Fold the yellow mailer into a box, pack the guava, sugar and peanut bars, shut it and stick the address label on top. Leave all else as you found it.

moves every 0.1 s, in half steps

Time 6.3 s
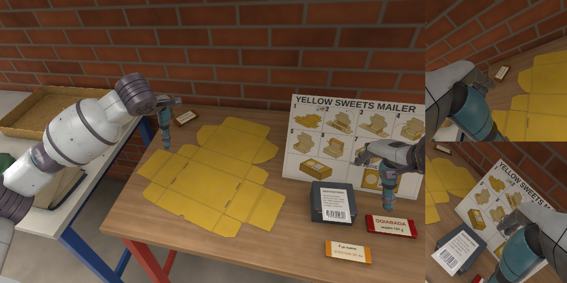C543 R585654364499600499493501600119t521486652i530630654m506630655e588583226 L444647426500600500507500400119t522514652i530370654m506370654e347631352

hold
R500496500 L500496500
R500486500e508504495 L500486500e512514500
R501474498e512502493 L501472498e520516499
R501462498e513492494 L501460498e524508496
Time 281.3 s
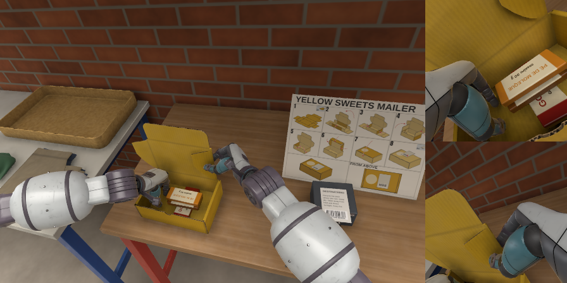C543 R476667400420553527532500595000t521547652i525568653m509556579e567657261 L430700395494600503469501405013t521466654i523419655m509446593e319624327

Rt502518493i503482492 Li500501500
Rt502516494i503485494 Lt501497500
Rt501506498i501494498 Lt501496500i500501500
Rt500499500i500501500
Rt500499500 Lt502496500i501502500
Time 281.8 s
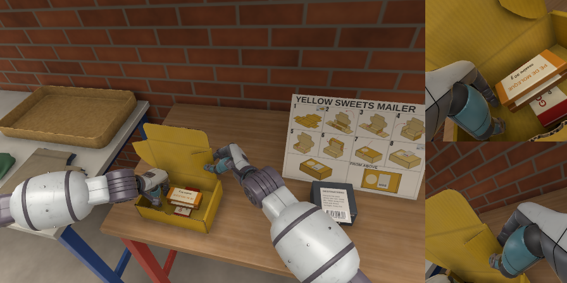C543 R476667400420553527532500595000t521546652i525569653m509556579e567657261 L430700395494600503469501405013t521465654i523419655m509446593e319624327

Rt500499500i500501500 Lt502495499i501503499
Rt501499500
Rt501498500i500502500
Rt501497500i500503500 Lt501495499i500504500
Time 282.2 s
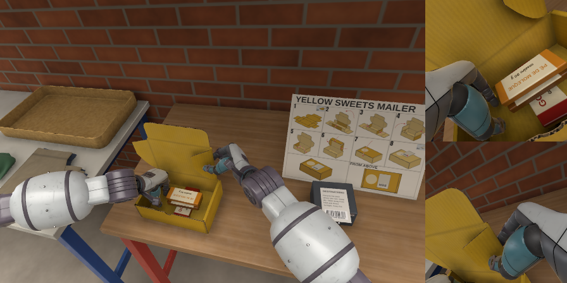C543 R475667400420553527532500595001t521543652i525572654m509556579e567657261 L430700395494600503469501405013t521465654i523418655m509446593e319624327

Lt502494499i501505500
Ri499502499
Ri499500499 Li501505499
R503504499t501496500i499504500m500501504 Lt502494499
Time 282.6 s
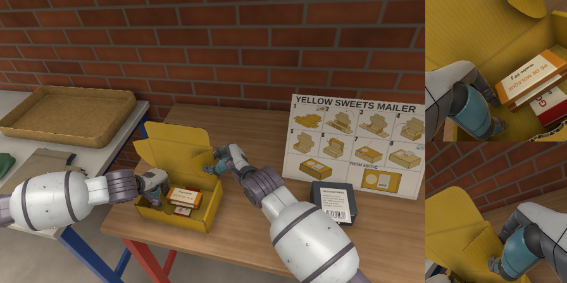C543 R475667400420553527532500595004t521541652i524574653m509556579e567657261 L430700395494600503469501405012t521464654i523419655m509446593e319624326

R508504491t501494501i499505502m500500506 Li501505499
R512504489t501493501i499505502m500496507 Lt501493499
R514506490t501493501i499505501m500499508 Li501506499
R518506490t501494501m500502505
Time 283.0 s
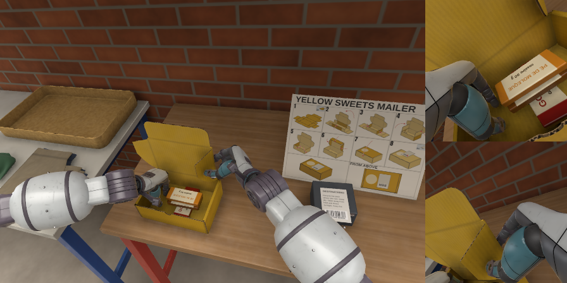C543 R478667397420553527532500595016t522532653i523582655m509554589e569657259 L430700395494600503469501405011t521464654i523419655m509446593e319624326

R526504489t501495501i500503500m500502504 Lt501493498
R534504491t500499500i500501500m500500503 Li501507498
R538504493t499502500e529480481
R553504489t499503500m500499502 Lt500501500
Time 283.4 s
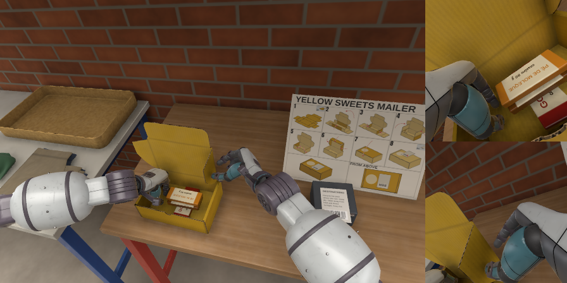C543 R485667394420553527532500595018t522531654i523584655m509554592e574655254 L430700395495600504470502405004t522458652i523421654m509446593e318624326

R566502479i500498500
R545506460496500488500i500499500 Lt500503501
R504510446490498475500t500506499i500494499m500500499 Lt499504502
R472514444488498466500t500502500i500498500m500501500 Lt499505502i501504500
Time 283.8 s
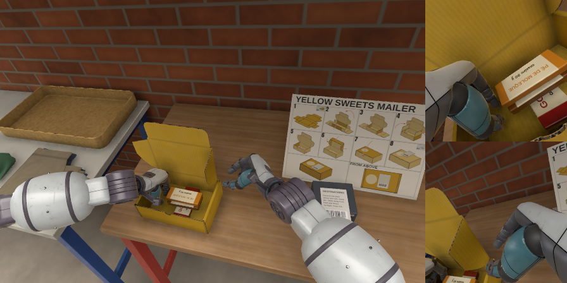C543 R491668385426562525532500595012t521535653i523580655m509554592e581651248 L430700395494600504470502405004t522458652i523421654m509446593e318624326

R462520449488500464500t500503499i500497499e503488507 Lt499506502
R454524454488500464500t501507498i501493498m500500498 Lt499508502
R448526459487500465500t500501500i500501500m499500500 Lt499509502
R442530465485500464500t500498501m500500501 Lt498509502
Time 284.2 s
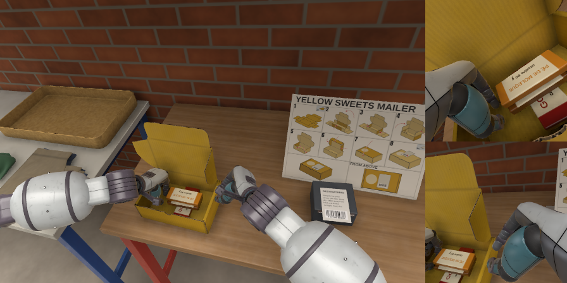C543 R483674375443580519532500595008t522538653i524578654m508554592e580650250 L430700395494600504470502405004t522458653i523422655m509446593e319624326

R441528469487500465500 Lt498510502i500503500
R460518481492498476500 Lt498511502
R483508494496498488500 Lt498512502i500502500
Lt498512501i500501499
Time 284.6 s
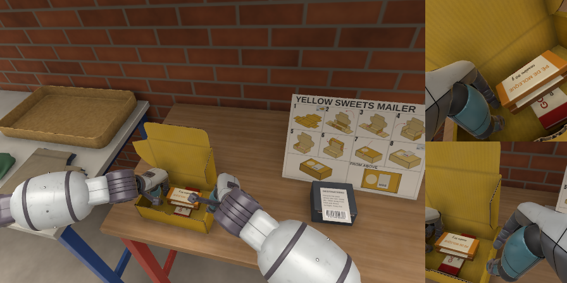C543 R477677371455588515532499595012t522536653i523580654m509555593e575651257 L430700395495600504470502405006t522460653i523422655m509446593e319624326

R499502502498500499500 Lt498512501
Lt498512502
Li500501500
R497508505
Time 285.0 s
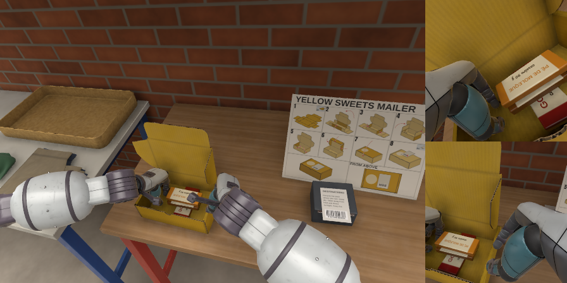C543 R477677371456588515532500595012t522536653i523580654m509555593e575651257 L430700395494600504470502405008t521462653i523422654m509446593e319624326

R494516506 Lt498512502i500501500
R491522506 Lt499512502
R491522506e495506504 Lt499513502
R494520506 Li500500501
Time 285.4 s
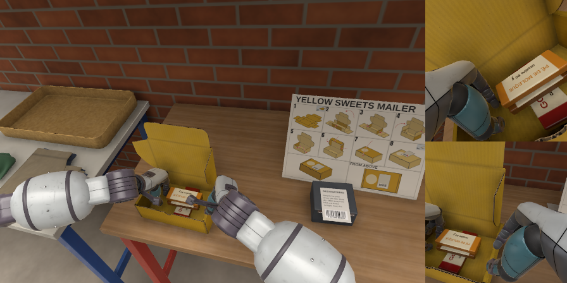C543 R476681372456588515532500595012t522536653i523580654m509555593e574653258 L430700395494600503470502405008t521462653i523422654m509446593e319624327

R497518505 Lt499513503
R498516503
R501518503 L495528492i500499500
R501522503t499500500 L494516494
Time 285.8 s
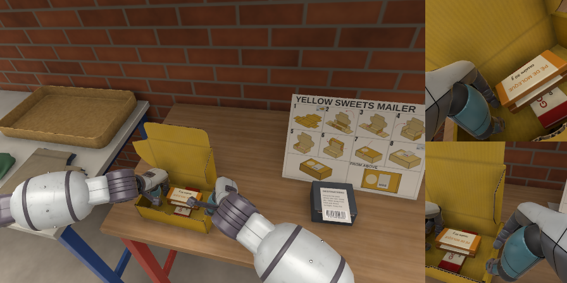C543 R476682372455588515532500595011t524536653i523580654m509555593e573653257 L430700395494600503470501405009t521463654i523420655m509446593e319624327

R498526503t498500500 L493502496
R497528505t497500500 L494488498
Rt496500500 L496472502t500506500
R496526502 L498454503t501494499
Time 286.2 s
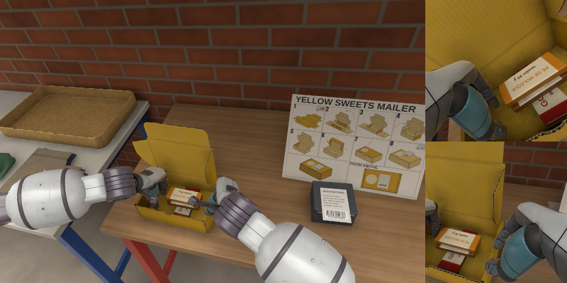C543 R476682372455588514531501595012t524535653i523580654m509555593e574653257 L429695394494600503469500405020t520474655i523421655m509446593e318622326

Rt497504499i500497499m500500499 L498444503t501490498
Rt498507499i501494499m500499496 L499438502e491468503
Rt498509498i501492498 L497436501i500499500
Rt498510498m500500496 L488430507498500499500t500502500i499496500
